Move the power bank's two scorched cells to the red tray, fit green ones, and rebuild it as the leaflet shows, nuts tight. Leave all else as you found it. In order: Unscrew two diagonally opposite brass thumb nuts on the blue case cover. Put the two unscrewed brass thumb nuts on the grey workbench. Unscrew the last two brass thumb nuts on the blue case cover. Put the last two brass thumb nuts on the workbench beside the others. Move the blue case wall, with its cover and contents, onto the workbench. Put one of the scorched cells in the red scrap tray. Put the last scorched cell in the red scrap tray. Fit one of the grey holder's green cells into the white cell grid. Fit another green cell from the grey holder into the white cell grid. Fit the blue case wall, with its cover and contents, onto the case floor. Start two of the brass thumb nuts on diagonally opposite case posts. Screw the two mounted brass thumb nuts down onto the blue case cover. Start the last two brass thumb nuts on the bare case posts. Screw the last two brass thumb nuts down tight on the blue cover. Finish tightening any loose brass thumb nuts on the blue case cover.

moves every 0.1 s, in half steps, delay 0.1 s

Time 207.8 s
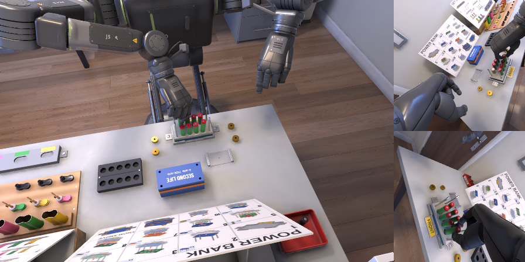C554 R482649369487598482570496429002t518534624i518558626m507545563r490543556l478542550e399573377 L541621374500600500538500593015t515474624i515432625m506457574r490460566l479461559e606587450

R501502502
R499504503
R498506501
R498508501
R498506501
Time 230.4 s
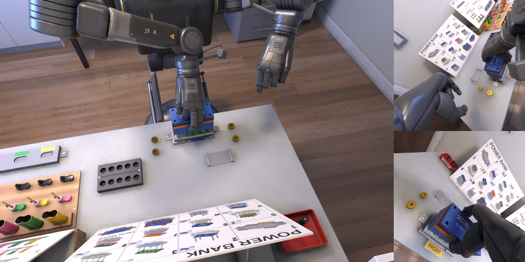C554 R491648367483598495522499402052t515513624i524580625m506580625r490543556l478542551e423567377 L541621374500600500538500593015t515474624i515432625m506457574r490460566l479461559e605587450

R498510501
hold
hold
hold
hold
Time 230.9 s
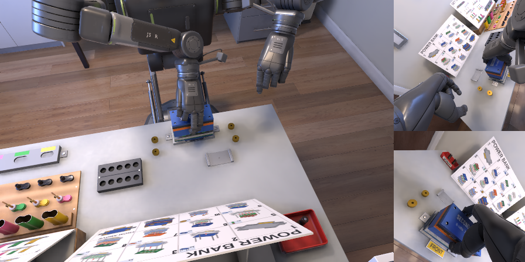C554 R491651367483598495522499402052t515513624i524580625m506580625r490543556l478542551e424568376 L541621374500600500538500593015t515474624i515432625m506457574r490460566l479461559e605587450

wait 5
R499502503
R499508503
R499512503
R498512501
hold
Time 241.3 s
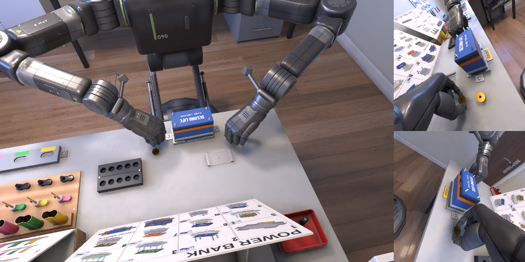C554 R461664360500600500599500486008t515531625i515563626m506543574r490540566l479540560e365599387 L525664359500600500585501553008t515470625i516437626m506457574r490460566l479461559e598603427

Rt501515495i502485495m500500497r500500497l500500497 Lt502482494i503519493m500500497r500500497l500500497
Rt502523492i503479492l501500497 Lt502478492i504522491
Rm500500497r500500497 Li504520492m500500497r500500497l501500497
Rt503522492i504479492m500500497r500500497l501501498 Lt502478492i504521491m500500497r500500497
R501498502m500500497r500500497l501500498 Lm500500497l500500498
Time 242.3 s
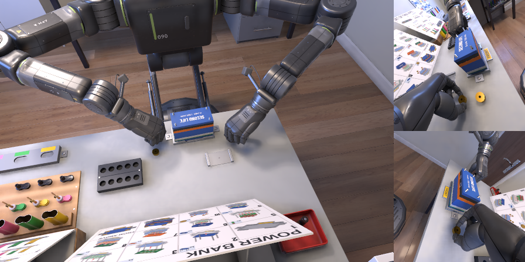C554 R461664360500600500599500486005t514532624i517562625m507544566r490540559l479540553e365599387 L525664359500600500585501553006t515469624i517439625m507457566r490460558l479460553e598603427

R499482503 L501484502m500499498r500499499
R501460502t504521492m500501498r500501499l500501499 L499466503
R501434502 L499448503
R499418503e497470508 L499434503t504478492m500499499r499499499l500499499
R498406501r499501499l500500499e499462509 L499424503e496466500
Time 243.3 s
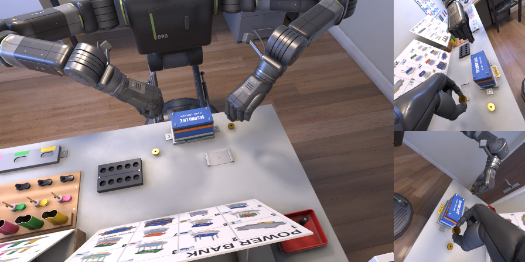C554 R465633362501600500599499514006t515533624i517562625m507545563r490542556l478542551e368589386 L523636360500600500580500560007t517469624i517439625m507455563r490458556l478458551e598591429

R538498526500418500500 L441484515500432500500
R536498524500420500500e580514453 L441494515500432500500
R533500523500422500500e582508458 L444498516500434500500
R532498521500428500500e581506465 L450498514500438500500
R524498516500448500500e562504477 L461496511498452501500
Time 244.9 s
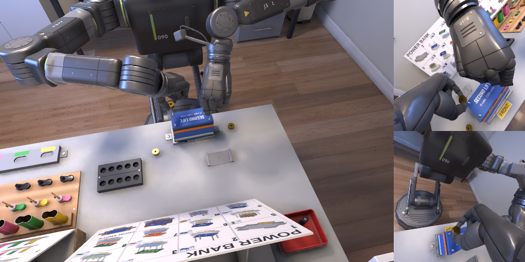C554 R477633370500600501548499588006t518532624i515562625m507545563r490543556l478542551e397593371 L504633364500600500515500599007t517469624i517439625m507455563r490458556l478458551e582572418

hold
hold
R503514501 L501514502
R505530502 L503530501
R503532503 L504532500
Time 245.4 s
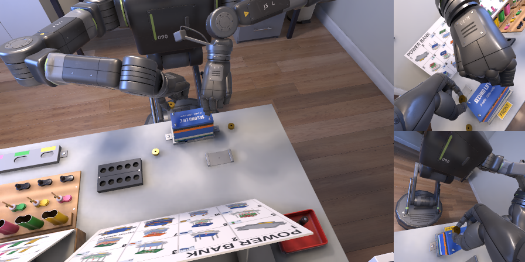C554 R477634370500600501548499588006t517532624i515562625m507545563r490543556l478542551e397593371 L505634364500600500514500599007t517469624i517439625m507455563r490458556l478458551e582573417

R503524501 L503522501
R501514502 L501512502
R499510503 L500510504
R499508503t500521492 L499508503
R499510503 L499508503
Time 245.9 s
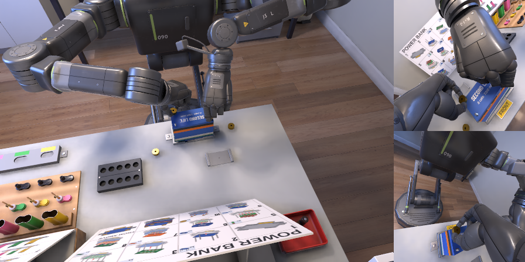C554 R478640370500600501548499588006t517532624i515562625m507545563r490543556l478542551e397597370 L505640364500600500514500599007t517469624i517439625m507455563r490458556l478458551e582576416

hold
L501500502
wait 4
Rt499521492
hold
hold
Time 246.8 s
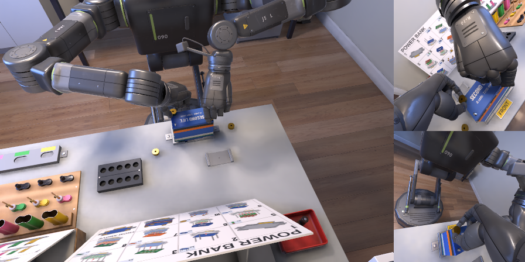C554 R478642370500600501548499588006t516532624i515561625m507545563r490543556l478542551e397598370 L505642364500600500514500599007t517469624i517439625m507455563r490458556l478458551e582577416

R498500501498506501500t499520493i504480492 L496500501500506500500t503480493i502519493r500499500
R496500500498514501500t499519494i504481493 L494498500500514500500t502481493e503500503
R496500500498526501500t499518494i503481493e471494509 L494498502501526502500t502481494i501517494
R498500501500538500500t500517494i502482493 L494500502501540502500t502482494
R498500501499556498500e452488519 L496500501500556500500i502517494
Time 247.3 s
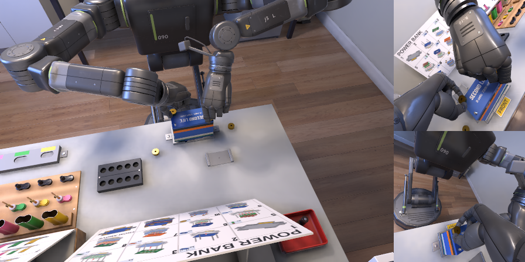C554 R477642370500600500556500583006t514532624i517562625m507545563r490543556l478542551e394597371 L505642364500600500524500597007t517468624i516439625m507455563r490457556l478458551e584577417

R498500501499570498500t502517495 L496500501500570500500t502483494
R497500499500578500500t503517495i501484494e443476529 L496498501500576500500
R497500499500578500500i501484494 L496498501500578500500t501484495
R497500499499578498500t505517495 L498500501501578502500
R497500499499578498500e469454530 L498500501501578502500
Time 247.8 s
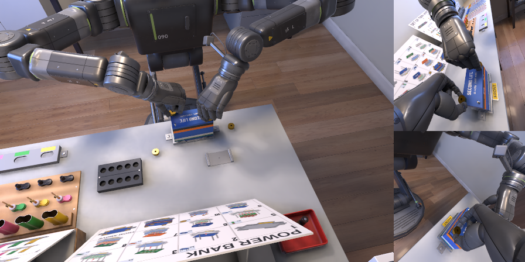C554 R477642370500600500593500536006t513532624i516561625m507545563r490543556l478542551e381592377 L505642364501600500575499566007t517468624i515439625m507455562r490457556l478458551e589584420

R498500501500578500500 L499498503500578500500
R498500501500576500500 L499500503498578501500
R498500501500576500500 L499500503500578500500e472532462
R498500501500576500500 L499498503500574500500
R499500503498576501500t501516495 L499500503500576500500t499483495i503516495
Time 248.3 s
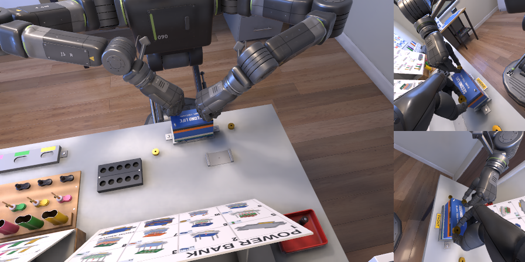C554 R477642370500600500595500468006t515532624i515561625m507545563r490543556l478542551e377579384 L504642364500600500600500502007t518469624i515439625m507455562r490457556l478458551e586596413

R499500503498576501500 L499500503500576500500
R500500500500578500500 L501500502499578498500e443506454
R500500500500578500500 L501500502499578498500
R499500503498578501500 L501498502499576498500
R501500502499580503500e585468485 L501500502499576498500e436500463
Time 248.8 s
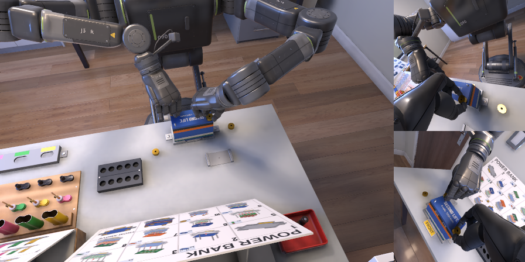C554 R477642370501600500553500415006t514531624i516561625m507545563r490543556l478542551e388570382 L504642364500600500578500437007t516468624i516438626m507455562r490457556l478458551e573599401

R500500500501580502500 L500500500499578498500
R500500500501578502500e586476494 L500500500499578498500e438484473
R499500503501578502500 L498500501500578500500e441460481
R499500503499576503500 L501498502499574498500e445448487
R501500502499564503500t503518494i502485495 L500498500499562498500e454456493
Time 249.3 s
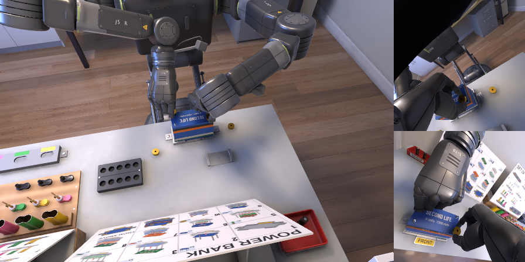C554 R477642370501600500485500401007t514531624i516561625m507545563r490543556l478542551e409563380 L504642364499600500519500402006t516468624i516438626m507455562r490457556l478458551e558596394

R501500502501548502500 L500500500499548498500t500485495i502518493
R499500503500526500500 L500500500500526500500
R498500501500510500500
hold
Rt504517495
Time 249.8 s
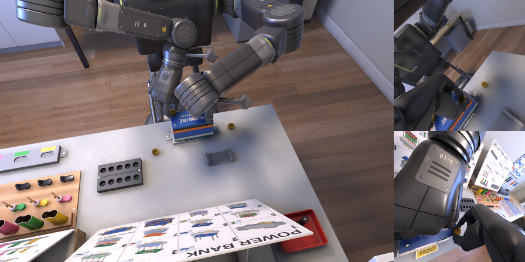C554 R477642370501600499451500413006t514531624i515561625m507545563r490543556l478542551e418563380 L504642364500600501483501401006t516468624i515438625m507455562r490457556l478458551e551591392

Rt504514496i502488496 L501498502t500488496i503514495
R500498500t501505499i501495499 Lt500495499i501505499
R500496500t499500500i500501500 L501494502t500501500i500499500
R501490502500494500500t499499500 L500488500498496501500i499499500
R499484503500486500500t500499500i500502500 L499484503500486500500t500501500i499499500
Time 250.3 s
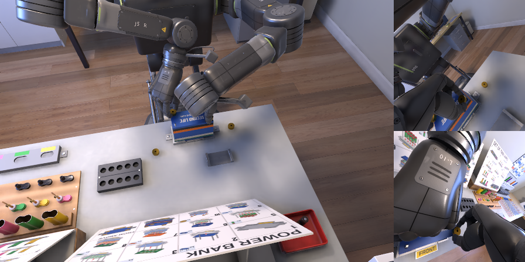C554 R477642369500600500451500413008t514530625i516562625m507545563r490543556l478542551e418563380 L504641364500600500484500401008t516469624i515437626m507455562r490457556l478458551e551590392

R499480503500464500500t500499500i500502500 L499482503500464500500t500502500i500499500e514486507
R499482503500438500500t500497500i500503500 L499482503500438500500t500504500i500497500
R499486503500414500500i500503500m500500502r500499502l500499501e416510506 L501486502500416500500m500501505r500501502l500502504
R499492503500402500500t501498500i499503500m500498507r500498506l501498505e399526506 L499492503500402500500t499503500m500501504r500502506l500501503
R501496502500398500500m500498508r500499504l501499504e391538507 L501494502500396500500m500501507r500501504l501502505
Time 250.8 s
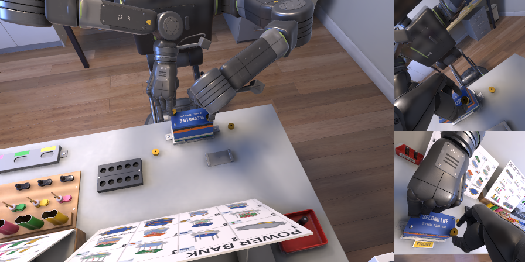C554 R477638369500600500491500400013t513526625i516565625m507545563r490543556l478541551e406562381 L504638364500600500525500403013t516473624i515433626m507455564r490458557l478459551e558588395

R501498502500396500500m500500506r500499503l501498504 L501496502500396500500l501501503
R499498503499402498500m500501504r500498504l500499504e405550515 L501498502499402503500m500500504r500500502e575486552
R499498503499408498500m500500502l500499504e423536518 L501498502499408503500l500500502
R498498501499414498500m499500502r500500502 L501496504498414501500m500500502r500500502
R500498500501418497500m499500502r500501502 L501498504498418501500m499500502r500500502l500500502
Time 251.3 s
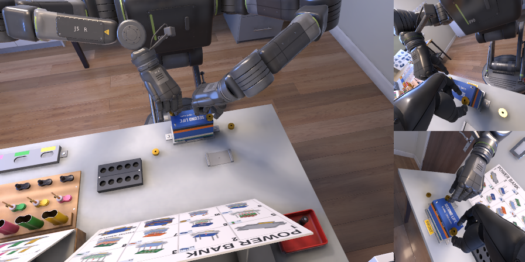C554 R477638370499600500572500431014t514526625i515568625m507543572r490539564l478539558e382573384 L504638364500600500592500460015t515474624i515432626m507456571r490459562l478461557e577585407

R500498500502420499500 L499500503498422501500m499500502r500500502e535464550
R502498499500418500500e488578477 L500498500500420500500m500500502r500500502l501500502
R500498500499414498500e503608464 L501496502500416500500e504428548
R496502501500416500500e519606462 L499500503501414502500r500501501
R499498503500418500500 L497496503498418501500r500501501
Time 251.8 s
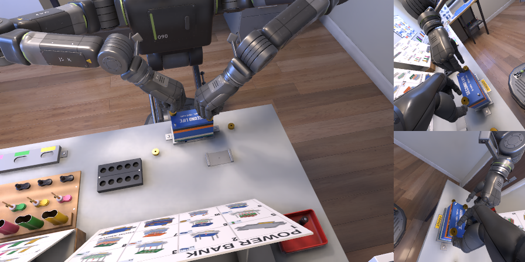C554 R477638370500600500600500499014t514526625i515568625m506543574r490540566l478539559e376590380 L505638364501600501594499533015t515474624i515432626m506457574r490459565l479461559e584573420

R500500504500420500500 L497498503498422501500e408368539
R501498502500432500500 L499496503498432501500
R501498502500446500500 L501496502500446500500e388404528
R500498500500454500500 L501498502500454500500e422448516
R500498500500456500500 L501498502500456500500e447470508
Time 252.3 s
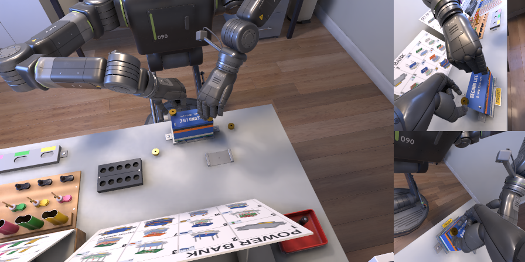C554 R477637370500600500581500559014t514526625i515568625m506543574r490540566l478539559e386601373 L504638364500600500556500583015t515474624i515432626m507457574r490460566l479461560e562543430

R501500502498458501500 L501498502500456500500e462484502
R501500504498448501500 L498498501500446500500e479496491
R501504502498438501500 L499504503500436500500e494512474
R503508501500446500500e549494487 L500508500498444501500e502520467
R501514502501464502500e534494493 L500514500498462501500e504524468
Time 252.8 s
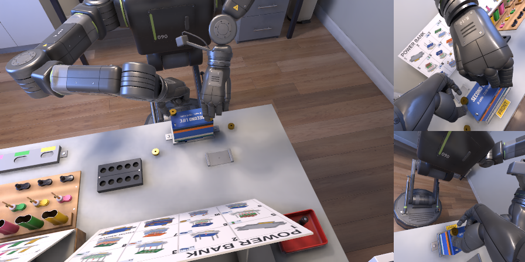C554 R477638370501600500546500589014t514526625i515568625m506543574r490540566l478539559e397602369 L504638364500600500513500599015t515474624i515432626m507457574r490460566l479461560e554540429

R499516503499480503500 L499516503500480500500e507522474
R499514503498490501500 L499514503500490500500e508518477
R501508502 L499508503e507512486
hold
R499500503500500500500
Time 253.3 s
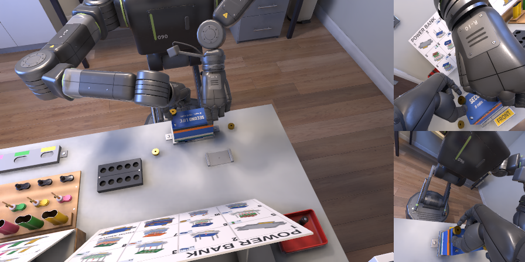C554 R477642369500600500528500596014t514526625i515568625m506543574r490540566l478539559e402602368 L504642364500600499493501600015t515474624i515432626m507457574r490460566l479461560e556545423

hold
Rt500503500i500499500 Lt500499500i500504499
R501496502500502500500t500506500i500496500 L501498502500502500500t500495500i501507499
R501496502500506500500 L501498504500504500500e517512495
R500498500500508500500t500505500i500495500 L501498504500506500500t500496500i500504500e527518493
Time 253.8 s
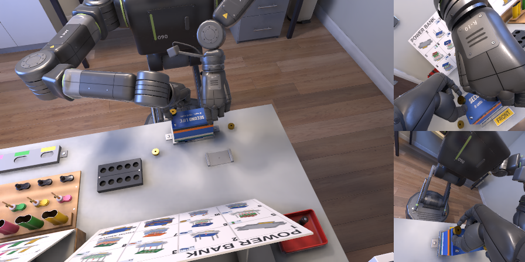C554 R477642370500600500528500596011t515529625i515567625m506543574r490540566l478539559e402602368 L504642364500600500494500600011t515473624i515436625m507457574r490460566l479461560e556545423

R501498502500506500500t500505500i500495500 L501498502500508500500t500499499i500502499e526518494
R499498503500508500500t500503500i500500499 L501498502500510500500t500493498i501509497m500500498r500500498l500500498e526518494
R499498503500514500500t501506498i501494498 L501500502500514500500t501486496i502514495m500500497r500500497e528520495
R499500503500526500500t502513495i502488496m500500497r500500497l501501498 L501498502500526500500t501484495i502516495m500500497r500500497l501500497e548534496
R501498502500538500500t503517494i503482495l501501497 L499498503500538500500t500489497i501511497m500500497r500500497e568552497
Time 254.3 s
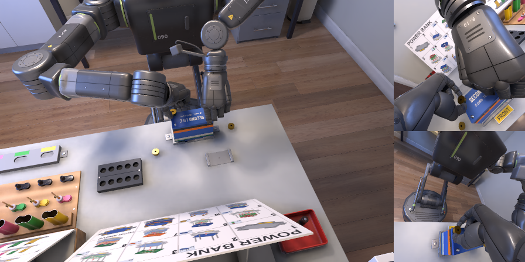C554 R477642369500600500536500593006t514533625i515565625m506543574r490540566l478539559e400602369 L505642364500600500502500600007t516470624i516438625m507456572r490460564l479461558e563550422

R501496502500554500500t503517494m500500497r500500497 L501498502500554500500t500495499i501506499m500500497r500500497l501500498e582568499
R501498502500566500500m500500497r500500497l501500498 L501498502500566500500t499495499i501506498m500500497r500500497l500500498
R499498503499570498500m500500497l501500498 L501498502500570500500t499494499i501507498m500500497r500500497l500500498
R498498501499570498500m500500497r500500497l500500498e445486524 L499498503500570500500t499492498i502509497m500500497l500500498e551560503
R498498501500568500500m500500497l500500498 L499498503501570502500t499490497i502511496m500500497r500499497l500499498e556592490
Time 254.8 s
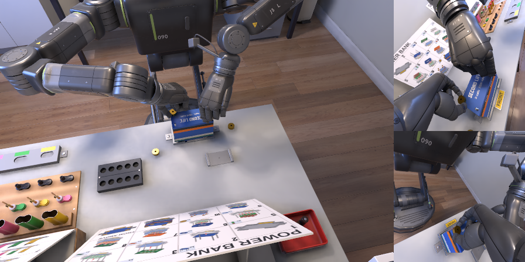C554 R477642370500600500576500565005t514533624i516563625m506543569r490540561l479540555e388601373 L505642364501600500549500587007t516469624i515438625m507456568r490460560l479461555e579563423

R500498500500568500500m500500497r500501497l500500498 L501498502501570502500t499494498i501507498m500500497l500499498e548598485
R500498500500570500500 L503498501498572501500m500499498
R499498503499574498500m500500497r500501498l500501498 L501498502498574501500r500499499l500499499
R499496503500574500500 L501498502500574500500t500492498i502509497m500499499l500499499
R500498500500574500500 L500498500500574500500t500490498i502511497r499499499e483546464
